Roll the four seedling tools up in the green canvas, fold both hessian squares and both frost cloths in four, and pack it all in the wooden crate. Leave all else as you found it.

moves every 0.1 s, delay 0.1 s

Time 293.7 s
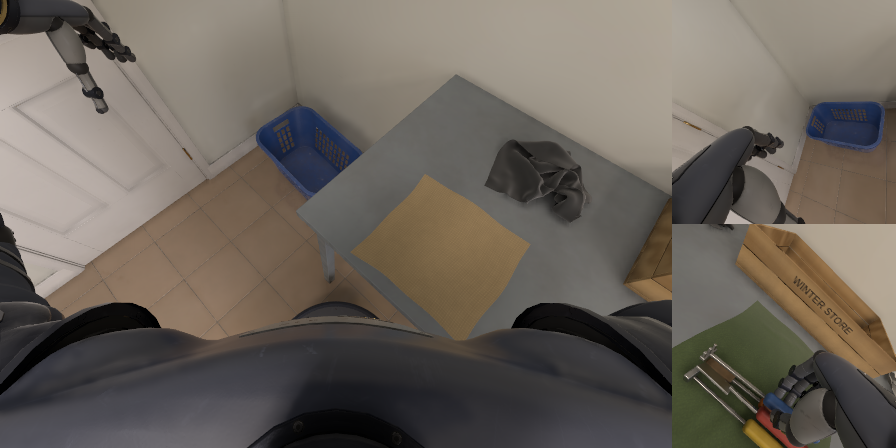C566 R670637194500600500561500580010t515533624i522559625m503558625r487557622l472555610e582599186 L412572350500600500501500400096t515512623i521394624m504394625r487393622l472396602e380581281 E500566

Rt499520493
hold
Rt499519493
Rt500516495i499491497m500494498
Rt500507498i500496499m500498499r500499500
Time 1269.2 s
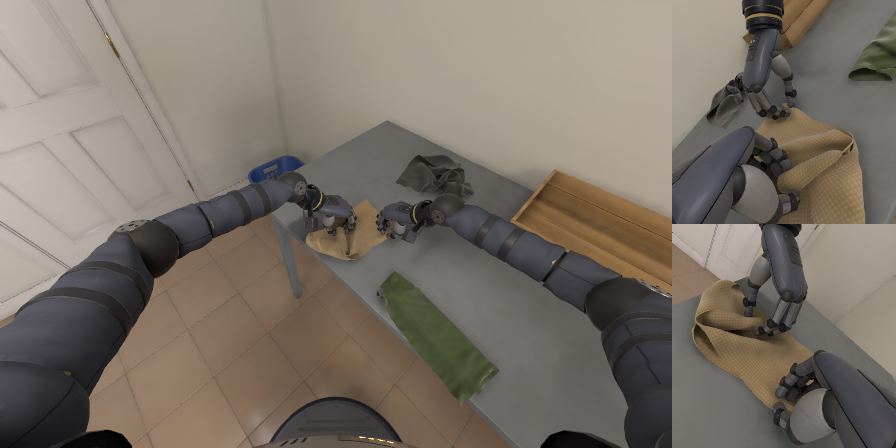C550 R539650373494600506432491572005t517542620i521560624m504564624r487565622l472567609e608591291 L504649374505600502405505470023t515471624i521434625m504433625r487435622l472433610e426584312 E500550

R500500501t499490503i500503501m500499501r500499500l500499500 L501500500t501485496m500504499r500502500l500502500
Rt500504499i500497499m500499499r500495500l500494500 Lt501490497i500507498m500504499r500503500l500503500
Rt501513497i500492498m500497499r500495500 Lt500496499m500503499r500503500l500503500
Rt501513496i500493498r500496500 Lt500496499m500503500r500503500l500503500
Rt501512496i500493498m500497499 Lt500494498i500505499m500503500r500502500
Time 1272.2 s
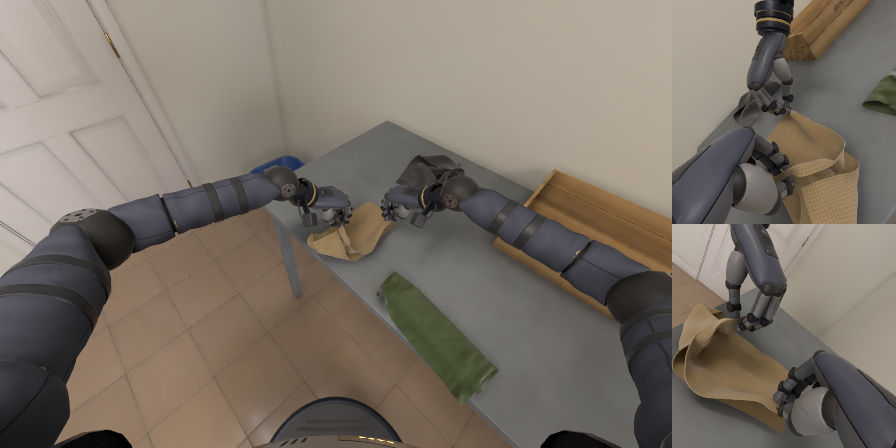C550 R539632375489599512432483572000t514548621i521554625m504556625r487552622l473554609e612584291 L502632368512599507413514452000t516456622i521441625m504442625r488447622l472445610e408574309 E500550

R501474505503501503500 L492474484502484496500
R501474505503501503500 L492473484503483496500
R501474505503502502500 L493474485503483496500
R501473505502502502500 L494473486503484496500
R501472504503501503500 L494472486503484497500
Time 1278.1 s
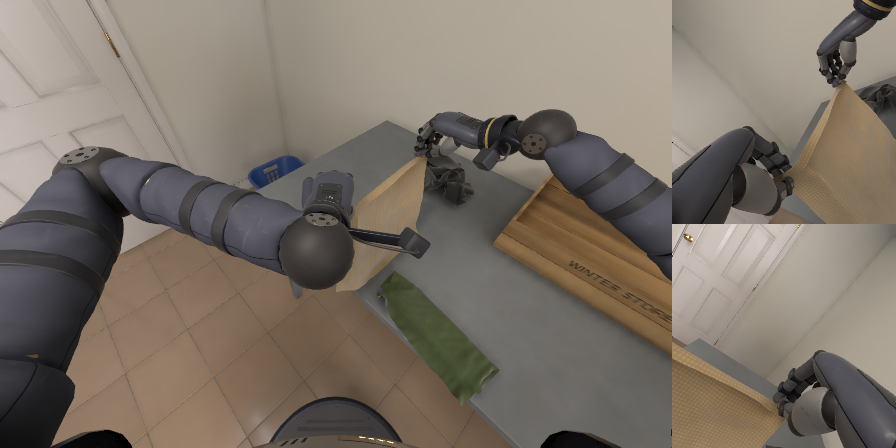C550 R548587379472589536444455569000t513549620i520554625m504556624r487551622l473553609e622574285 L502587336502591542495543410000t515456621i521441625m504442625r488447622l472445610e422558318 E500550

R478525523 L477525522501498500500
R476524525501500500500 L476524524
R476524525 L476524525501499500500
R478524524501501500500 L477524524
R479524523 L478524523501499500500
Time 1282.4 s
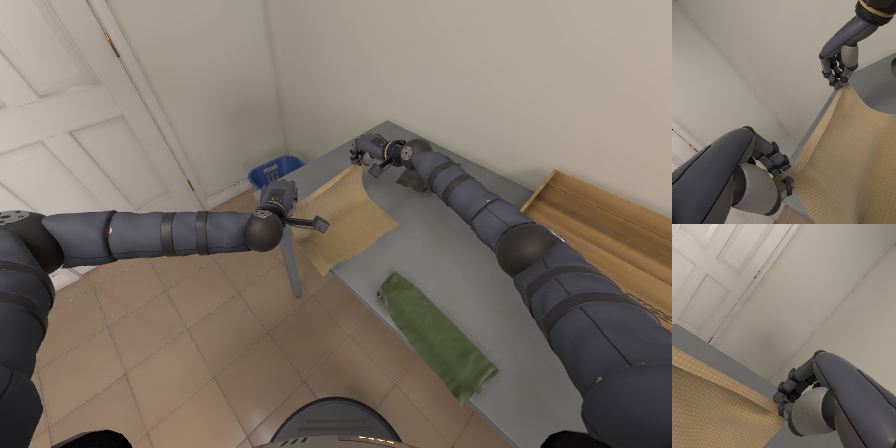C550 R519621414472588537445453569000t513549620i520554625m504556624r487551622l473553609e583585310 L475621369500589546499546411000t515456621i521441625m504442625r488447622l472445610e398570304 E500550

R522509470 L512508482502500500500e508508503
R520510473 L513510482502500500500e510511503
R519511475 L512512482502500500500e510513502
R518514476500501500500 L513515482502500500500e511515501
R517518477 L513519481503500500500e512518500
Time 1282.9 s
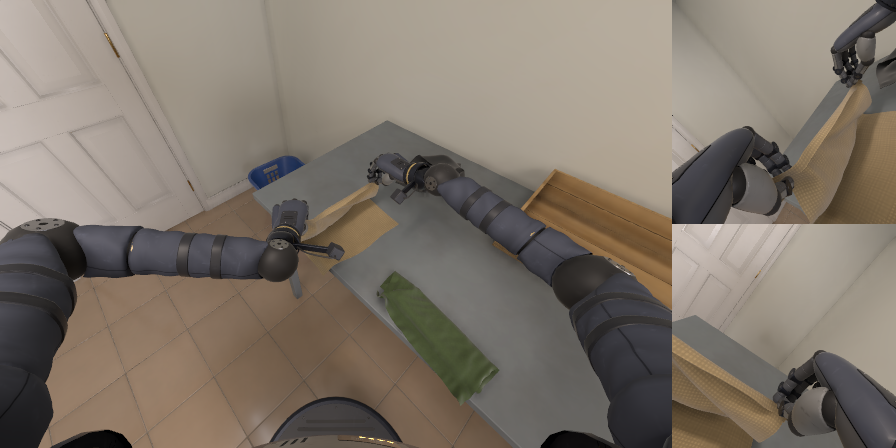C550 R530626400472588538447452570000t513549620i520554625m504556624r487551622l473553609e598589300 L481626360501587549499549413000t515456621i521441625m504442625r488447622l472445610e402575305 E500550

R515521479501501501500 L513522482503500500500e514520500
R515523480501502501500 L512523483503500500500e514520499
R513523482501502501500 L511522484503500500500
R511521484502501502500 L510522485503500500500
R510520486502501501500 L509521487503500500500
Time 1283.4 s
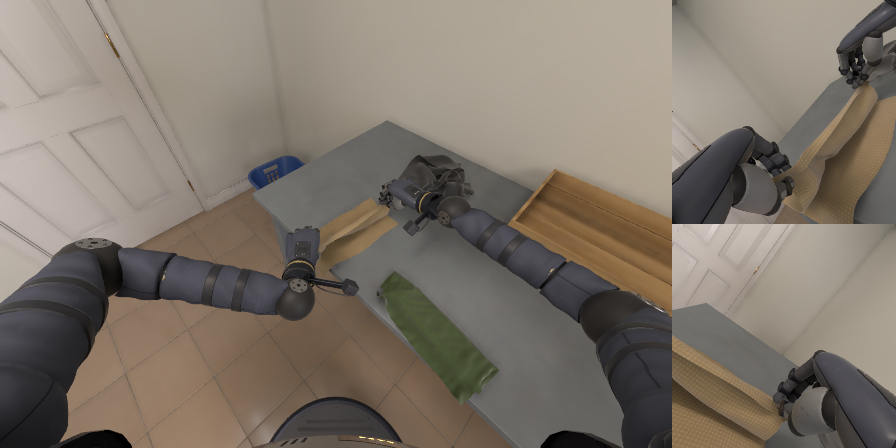C550 R538639389471586541450449570000t513549620i520554625m504556624r487551622l473553609e608596287 L488639350501584555499555416000t515456621i521441625m504442625r488447622l472445610e410588304 E500550

R509519488501502501500 L508520489
R508517490501502501500 L506518491501500500500e510511498
R506515492 L505515493501500500500e509508499
R504511494501501501500 L504511495501500500500
R503508496 L502508497
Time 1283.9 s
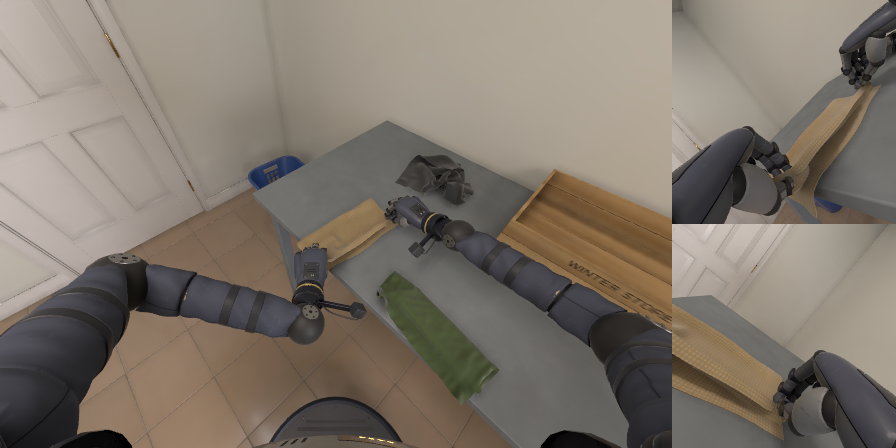C550 R542647383471585544453447571000t513549620i520554625m504556624r487551622l473553609e609600281 L492648346501582557499557418000t515456621i521441625m504442625r488447622l472445610e415594302 E500550

L501505498
R500501500
hold
hold
hold
R500501500498500498500 L500502500
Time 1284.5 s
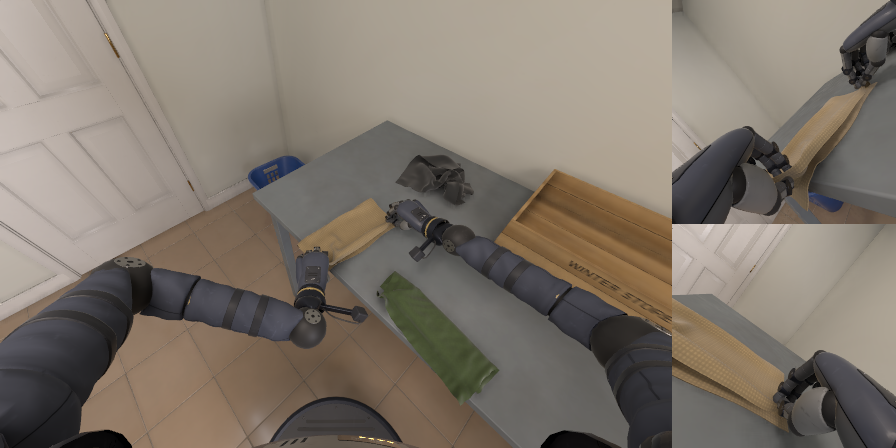C550 R543649383471585544453447571000t513549620i520554625m504556624r487551622l473553609e609600280 L492649345501582557499557418000t515456621i521441625m504442625r488447622l472445610e416595302 E500550

R500502501496500497500 L500504500
R499502501496500498500t503503499i500494497m500498499r500501500l500501500
R499500502t502492502i500501499m500502500r500507500l500506500 L500501499t502489496
R499499502t502484504i500507500m500506501r500508499l500507500 Lt501494498i500508498m500503499r500498500l500498500
R499498503t502483504i500506501m500505501r500508500l501506500 L500500499t500505501i500501499m500499500r500493500l500494500
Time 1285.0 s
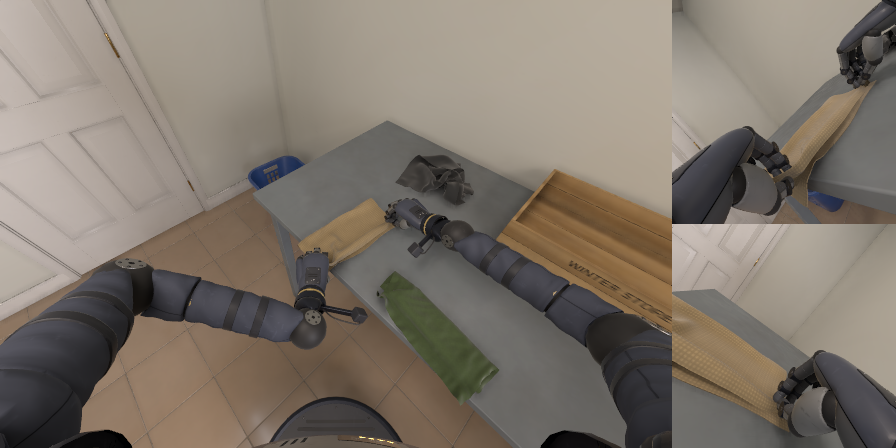C550 R542649384473588540452452573000t514543622i521556624m504558625r487557621l473558609e608600282 L492650345501582557499557418000t515456622i521441625m504442625r488446622l472444610e416596302 E500550

R499497503t501484503i500509501m500508501r500510500l500507500 L500499498t500515503i500494500m500493500r500492499l499489500
R499497501t500493501i500505500m500504500r500506500l499507500 L500498497t500512503i500496500m500496500r500493500l500493500
R504496496498500498500t500494500i500507500m500506500r500507500l500508500 L500493493t500515501i500490500m500491500r500490500l500492500
R509495492496500497500t500497500i500503500m500503500r500503500l500505500 L500488488t500505500i500497500m500497500r500495500l501496500
R510491489495501497500t500495500i500505500m500505500r500505500l500506500 L498486485500501500500t500507500i500493500m500493500r500492500l501492500
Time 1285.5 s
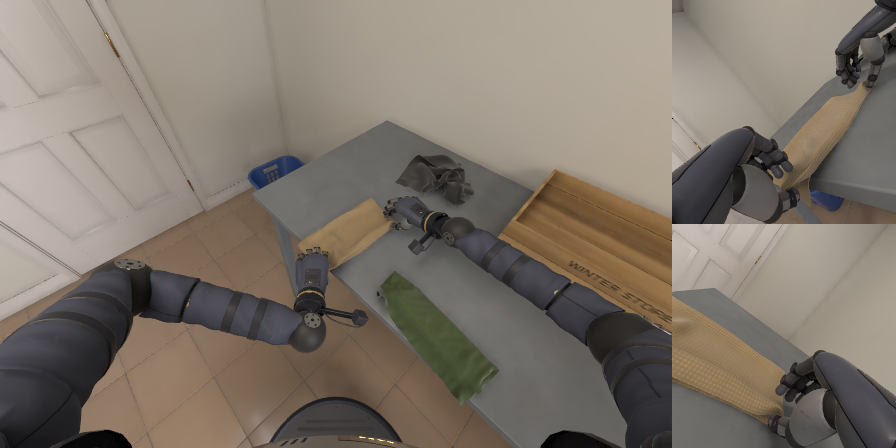C550 R544647383475589538451455574025t515527624i521567625m504567625r487568621l473569609e610599281 L492647342501582557499557418025t515473624i521433625m504433625r488433621l472432610e415595301 E500550

R508489486495501497500 L493488485499502500500t500503500i500497500m500497500r500496500l501496500e490492500
R501484483497501498500t500496500i500504500m500504500r500503500l500504500 L484492491495506501500t500506500i500494500m500494500r500494500l500494500
R493480480498502498500t500497500i500503500m500503500r500503500l500503500 L477496498491511502500t500503500i500497500m500497500r500497500l500497500
R489479480498503499500 L474498502490514501500t500504500i500496500m500496500r500496500l500496500
R487480480499504499500t500498500i500502500m500502500r500502500l500502500 L474498504490515501500t500504500i500497500m500497500r500497500l500496500e459463491
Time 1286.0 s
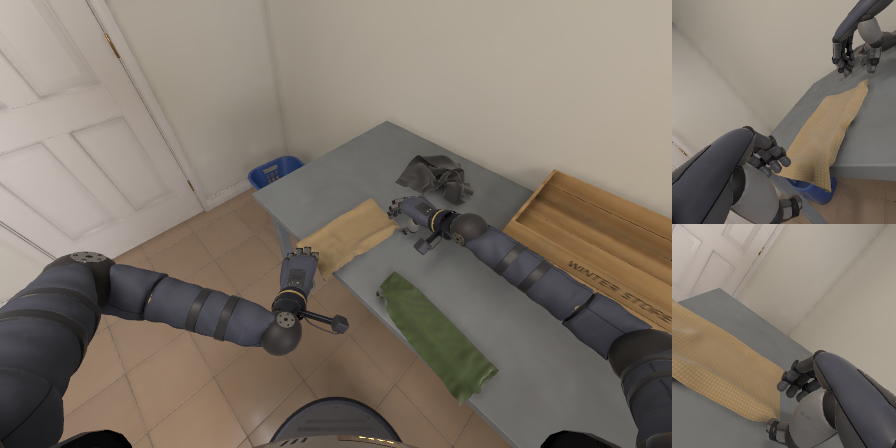C550 R544638373480592533452461579035t515522624i521572625m504572625r487573621l473575610e613600274 L483644338507588547485548413037t515479624i521427625m504427625r487426621l473424610e400585299 E500550

R485483478499504499500t500498500 L475498505490515502500i500497500m500497500r500497500e463461490
R483485476499503500500t500497500i500502500m500502500r500502500l500502500 L477498507491515502500t500503500i500497500m500497500r500497500l500497499
R480489474500504500500i500502500r500502500 L480499509494515502500t500502500
R476495471500505500500t500497500i500503500m500503500r500503500l500503500 L482500510497515502500t500503500i500498500m500498500r500498500l500498500
R470499468500505500500 L485501512499514501500
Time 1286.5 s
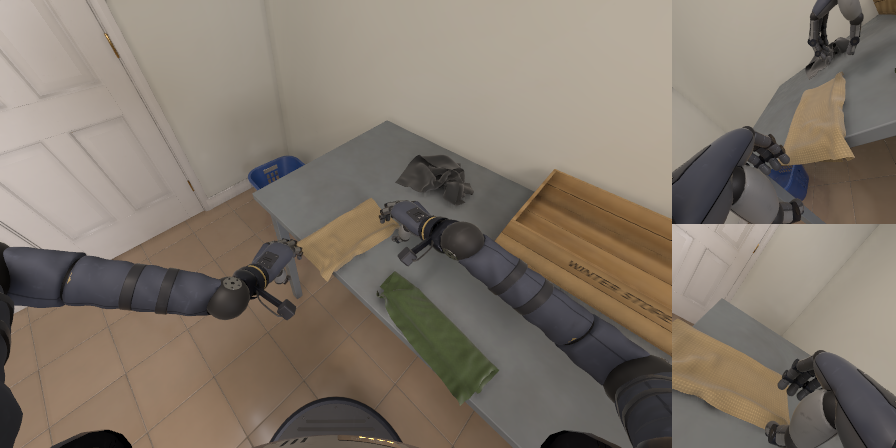C550 R534631359483593534458462583041t515519624i521575625m504575625r487576621l473577610e609608267 L471643342514594532458535416046t515483624i521423625m504423625r487422621l472420609e384568292 E500550

R465501467501505500500t500497500i500503500m500503500r500503500l500503500 L488502513501513499500t500502500i500498500m500498500r500498500l500498500
R461502467502505501500 L490503513502512498500l500499500
R460502467502505501500t500497500i500503500m500503500r500503500l500503500 L492504513503512498500t500502500i500498500m500498500r500498500l500499500
R460502468502505501500 L494506512503512497500l500499500
R460503471503505501500t500497500i500502500m500502500r500503500l500502500 L495507512503511496500l500499500
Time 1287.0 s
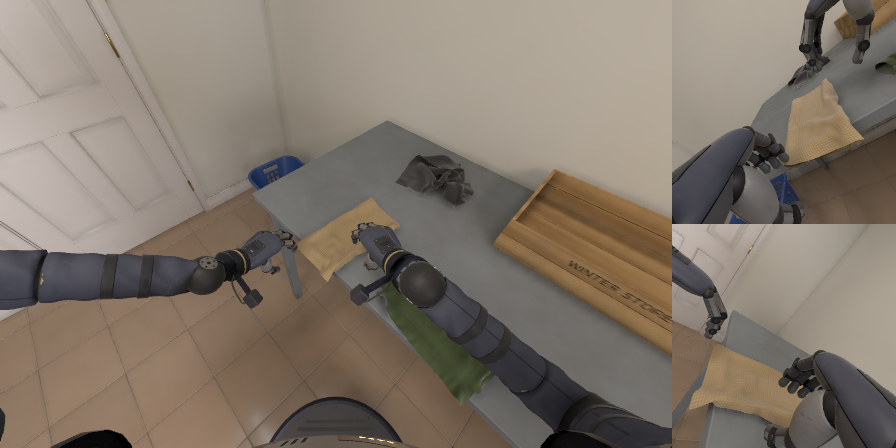C550 R515632342485591538467459585048t515515624i521579625m504579625r487579621l473581610e595621259 L467645348523592531442539428051t515486624i521420625m504420625r487420621l472418609e380566288 E500550

R465504476503505501500 L497507510503509496500t500501500i500499500r500499500
R470505482504504501500i500502500m500502500l500502500e470512483 L500507508503508496500t500501500i500499500m500499500r500499500l500499500
R477509489504503501500e478508486 L505506507504507495500i500499500r500499500
R482513493504503501500t501499500r500501500e482506486 L503507505504506495500t500501500i500499500m500499500r500499500l500499500
R484518496505503501500 L499509504504504496500t500501500
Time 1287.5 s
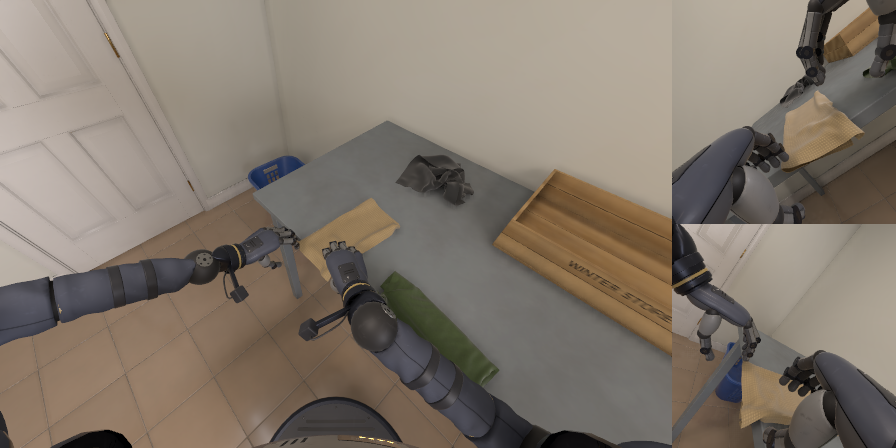C550 R497636332487588546475452584053t515513624i521581625m503582625r487582621l473584610e575630247 L468649353537587531434549442053t515487624i521419625m504419625r487418621l472416609e381586276 E500550

R485524497505503501500t500499500 L499509504505503495500
R487529498506502502500t500499500i500501500 L502508504505503494500t500501500i500499500m500499500r500499500l500499500
R489530500506502502500 L501508504505503494500
R492527501505502501500 L501507504505502495500
R494521502504501501500e494500495 L501506503503501496500
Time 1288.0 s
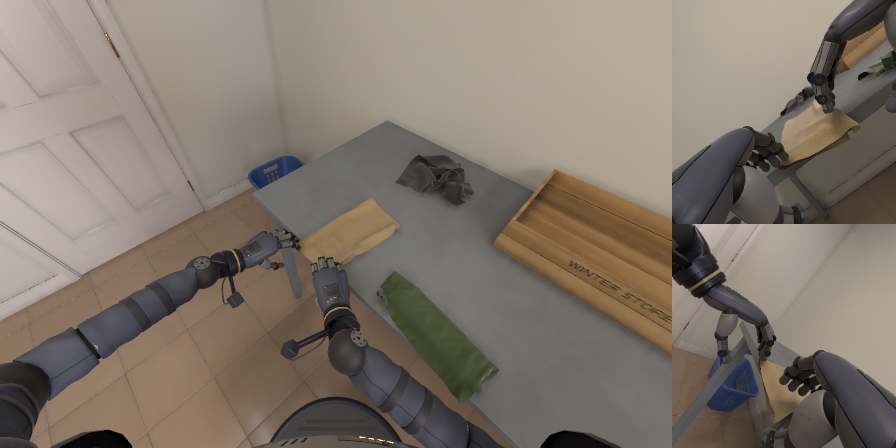C550 R491649332487583555480444580055t515512624i521582625m503582625r487582621l473584610e569631239 L468654355546581536436558450055t515488624i521418625m504418625r487417621l472415609e388604265 E500550

R496513501 L501503502
L501501501501500499500
hold
L500500500
hold
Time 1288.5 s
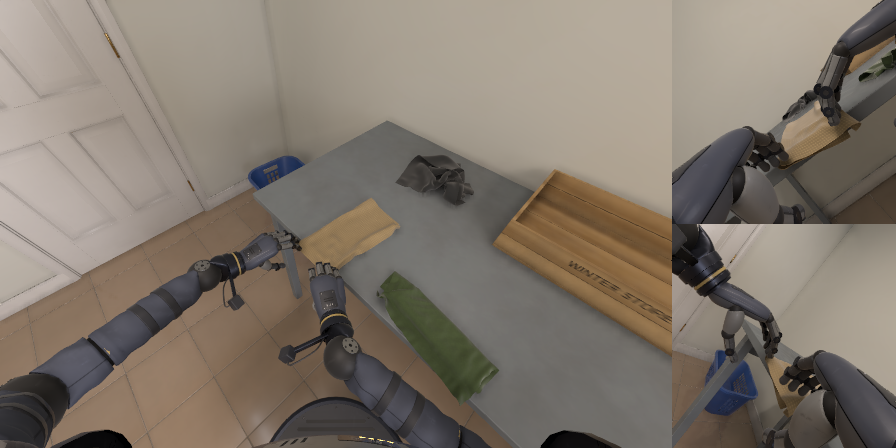C550 R490654332487581557481442579055t515512624i521582625m503582625r487582621l473584610e567632238 L468655356549579537437562452055t515488624i521418625m504418625r487417621l472415609e393609262 E500550

hold
hold
R501500501
R501500501501500500500
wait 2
Re503500504
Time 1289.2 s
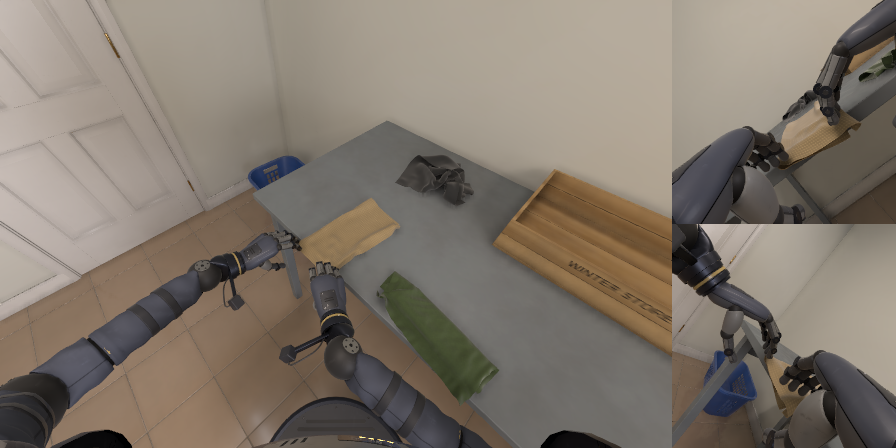C550 R490654333487581558481441578055t515512624i521582625m503582625r487582621l473584610e567632238 L468655356549579537437562452055t515488624i521418625m504418625r487417621l472415609e393609262 E500550

Re512499517
Re520496531
Re522493537
Re519491538
Re516490538
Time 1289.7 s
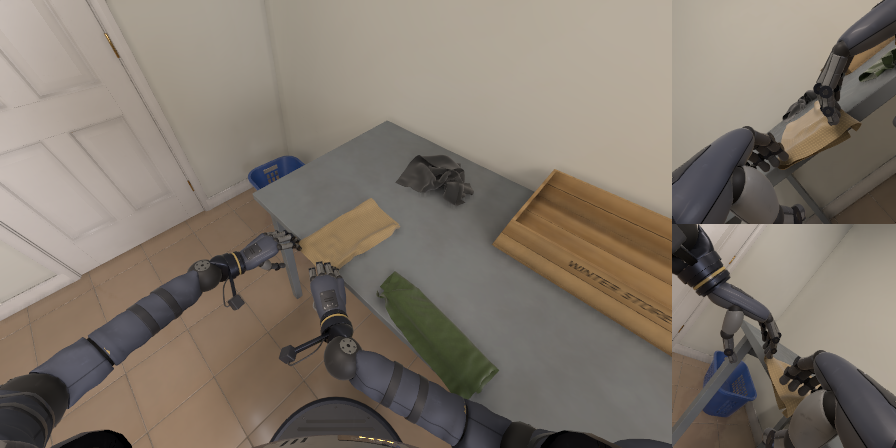C550 R490654332487580558481441578055t515512624i521582625m503582625r487582621l473584610e576629253 L468655356549579537437562452055t515488624i521418625m504418625r487417621l472415609e392609262 E500550

Re514488538
Re511486538
Re508484537
R500500500499500500500e506483536
R500500500e503488524
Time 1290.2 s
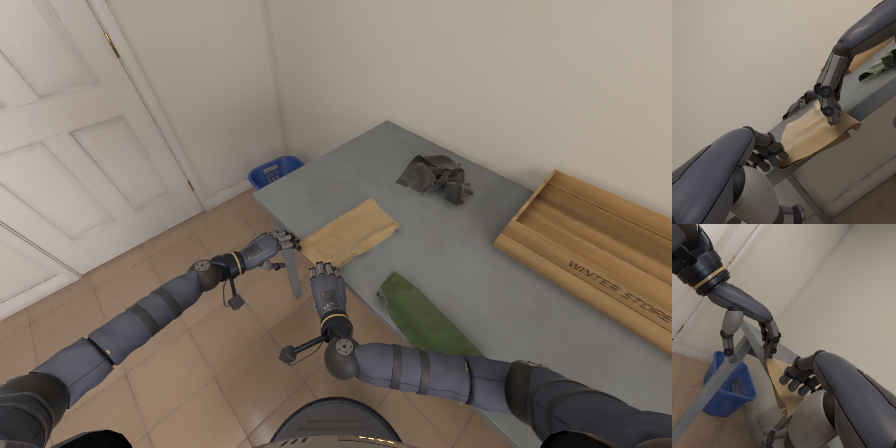C550 R490654332487580558481441578055t515512624i521582625m503582625r487582621l473584610e581623270 L468655356549579537437562452055t515488624i521418625m504418625r487417621l472415609e392609262 E500550

Re501495509
hold
hold
R507499505501499500500 L503499502501500498500
R514500510502497501500t500501500i500499500r500499500 L505499504503500496500l500501500
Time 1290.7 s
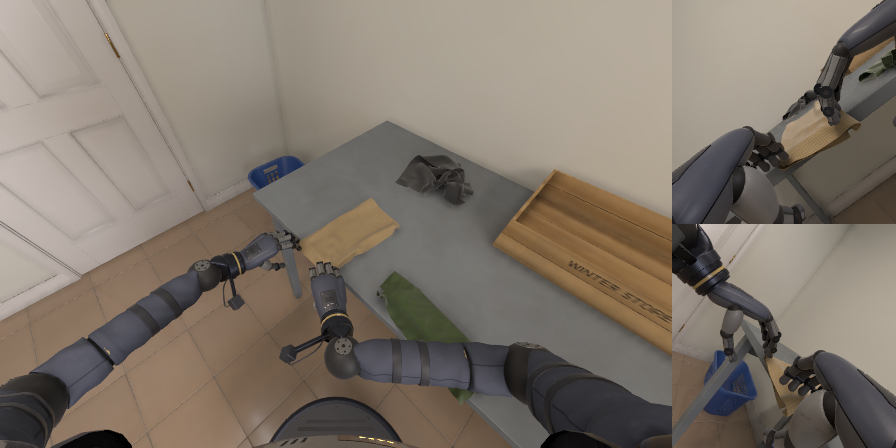C550 R490654333486581557481441578055t515512624i521582625m504582625r487582621l473584610e582620277 L468655356549578538438562452055t515488624i521418625m504418625r487417621l472415609e393609262 E500550

R520500514503496501500 L508499506504500495500
R521499517504496501500l500499500 L509499507505500494500t500498500i500501500r500503500l500503500
R517500516504497501500t500506500i500497500m501498500 L509499508504500495500t500499500m500501500r500501500l501500500
R512501512502498501500t500502500i500498500r500498500l500498500 L509500508503500496500m501500500r500502500l500501500
R504500511t500506500i500497500m500498500e503495507 L510499508m500501500r500499500l500499500
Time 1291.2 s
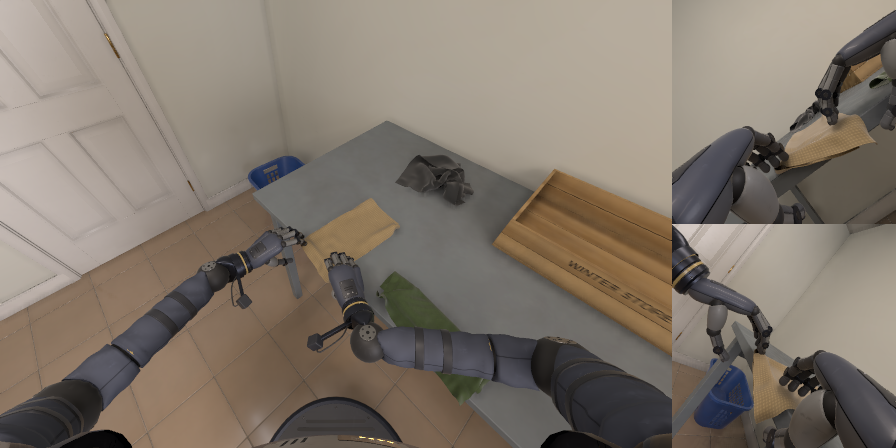C550 R499654341481577561477436573050t515515624i521580625m504581625r487581621l473583610e591615277 L473654360556571543444571457054t515487624i521419625m504418625r487419621l473417609e401616261 E500550

R497500511t500499500i500500501m499500500r500498500l500498500 L510499508
R489500513t500499500i500499500m500499500 L511499509
R485500516t500499500r500498500l499498500 L510499509t500499500r500502500l500502500
R484500516t500506500i500497500m500498500r500494500l499495500 L509500508i500501500r500501500l500501500
R485500514t500503500i500497500m500497500r500497500l500499500 L507499507
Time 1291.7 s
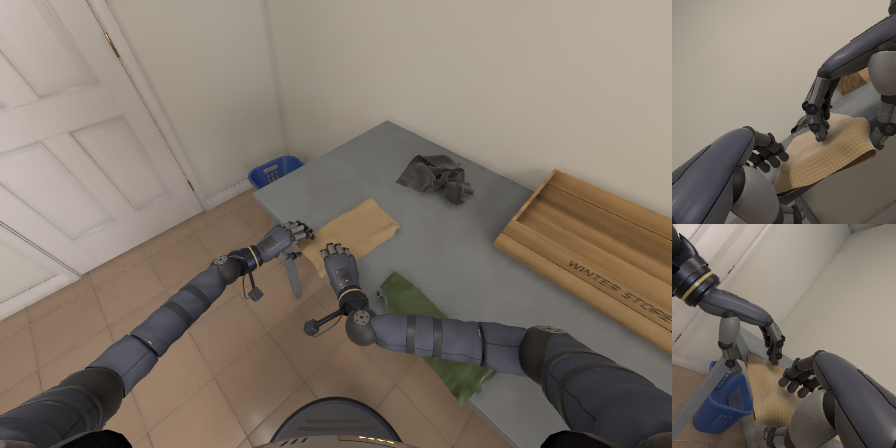C550 R494653349481577561477436573046t515517624i521578625m504579625r487577621l472579610e586614282 L479653365557569544445572458053t515487624i521419625m504419625r487419621l472418609e407617266 E500550

R490500509t500503500m500498500r500495500l500496500 L504499503t500494500i500503500m500502500
R495499504t500509498i500494499m500496499r500496500l500495500 L502499501t500497500i500503500m500503500r500503500l500503500
R498497500t500501500i500499500m500499500 L501497500t500496500m500501500
R500496498t500505500i500497500m500498500r500497500l500497500 L500496499t501491499i500506500m500503500r500507500l500506500
R501495497t500500501m500498501r500499500 L498495499t500496500i500505500m500505500r500505500
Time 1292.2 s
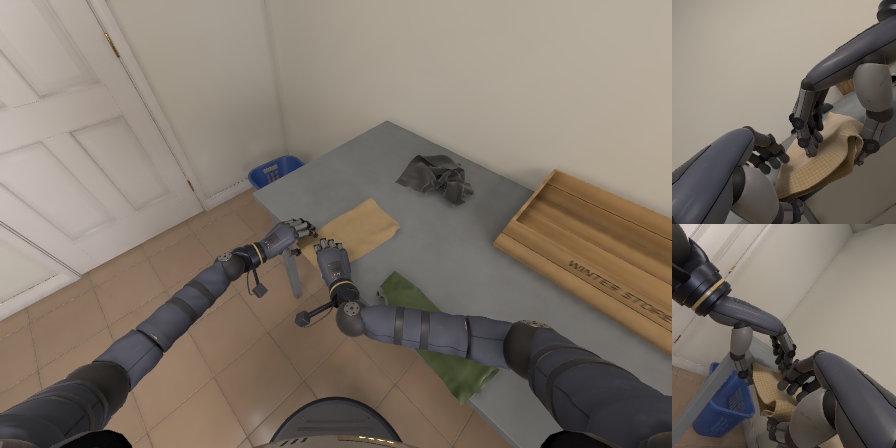C550 R491653351481577561477436573036t515523624i521573625m504575625r487571621l472573610e583615284 L480652366557569544445572458043t515480624i521424625m504421625r487423621l472421609e407617268 E500550

R501495497t500503500i500496500m500495500r500496500l500496500 L497495498t500497500i500505500m500509500r500505500l500505500e497499497
R501496497t500503500i500496500m500495500 L498495498t499498500i500505500m500505500r500505500l500505500e498500497
R500496497t500504500i500496500m500495500r500495500l500495500 L499496498m500505500r500505500l500505500
R500498497i500496500m500495500e502498502 L498498499t500497500i500504500m500505500r500505500l500505500
R501500497t500503500i500496500m500495500r500495500l500495500 L498500499t500493500i500504500r500505500l500505500
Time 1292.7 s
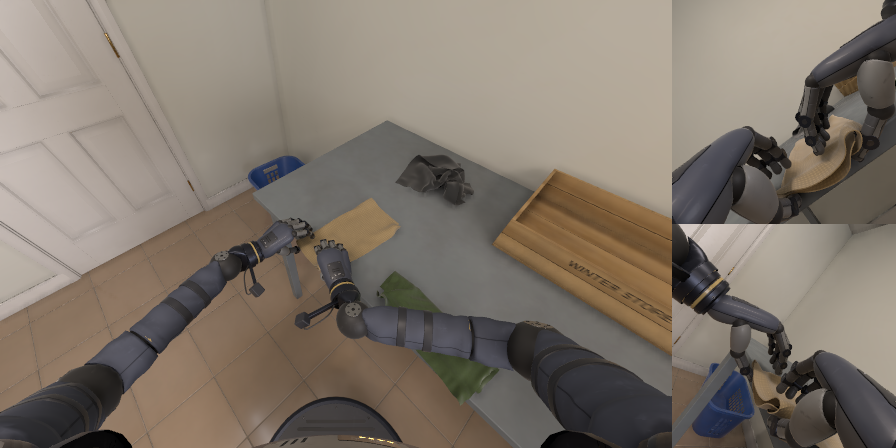C550 R492650350481577561477436573024t515528624i521567625m504568625r487565621l472567610e584614284 L479650365557569544445572458030t515476624i521431625m504431625r487432621l472430609e405617267 E500550

R501500498t500504500i500496500m500495500 L498500499t500497500i500504500m500505500r500505500l500505500
R500500498i500496500m500495500r500495500l500494500 L498500499t500494500i500505500m500505500r500505500l500506500
R500500498t500504500i500496500m500495500r500496500 L498500499t500497500i500505500m500505500r500505500l501506500
R500500498t499504500i500496500m500495500r500495500l500495499 L498500499t500496500i500505500m500505500r500505500l501506500
R500500498t499504500i500495500m500495500 L499500498t500497500i500505500m500505500r500505500l500505500
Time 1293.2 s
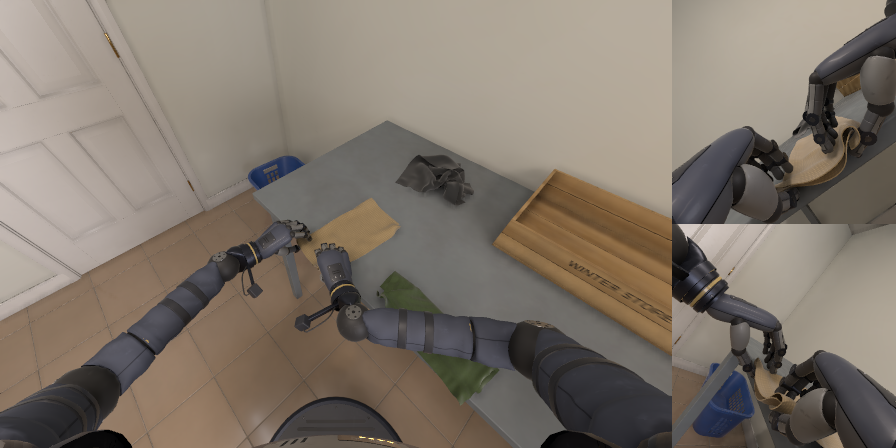C550 R492651349481577561477436573011t515533624i521561625m504560626r487558621l472560609e585614284 L478650365557569544445572458015t515469624i521439625m504439625r487440622l473439609e405617266 E500550

Rt500504500i500495500m500496500 L499500499t500496500i500505500m500505500r500504500
R500499499t501504499i500498499m500498499r500496500l500497500 Lt500496500i500504500
Rt501512496i500495498m500496498r500495500l500495500 L499500500t500496500
Rt502518493i500491497m500495498 Lt500497499i500502499m500501499r500505500l500505500
Rt502517493m500495498 Lt501489497i500506498m500504499r500506500l500506500
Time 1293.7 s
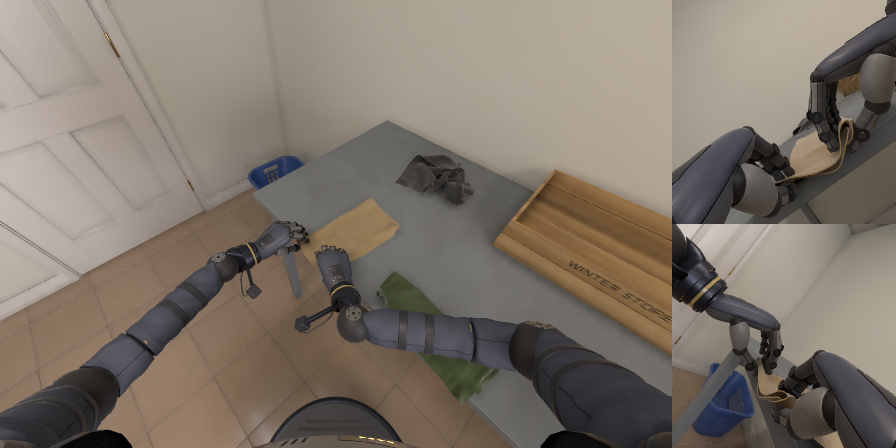C550 R492650348481577561477436573000t516541623i521556625m504555624r487552622l472554609e585614283 L478651364557569544445572458004t515463624i521445625m504444625r487445622l472443609e404617265 E500550

Lt502483494i499510497m501506498
Rr500499500 Lt502484494i499509497
Rt501514495 Lt501484493i499510496m500504498r500502500l501502500
R500500499i499490496m501497499 Li500511496
Rm501496499l500499500
Rt501514494r500499500 Lr500501500
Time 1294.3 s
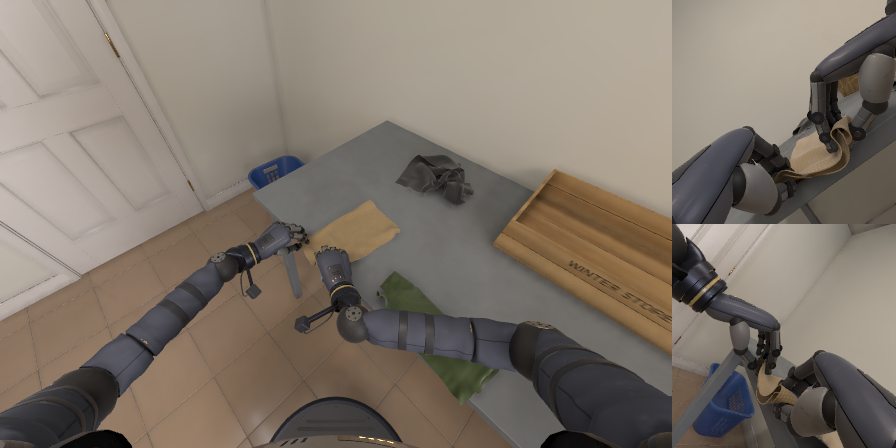C550 R492650348481577561477436573000t516543623i522557625m505554625r487551621l472553609e585614283 L478650364557569544445572458000t516459623i522445625m504448624r487451622l473449609e405617265 E500550

Ri498489496m500495498 Lm501504499
Rl500499500
R500501500 Lt501484494l500501500
hold
Lr500501500
Li498512495m500504498
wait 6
R502492501499500499500 L501492502499500501500
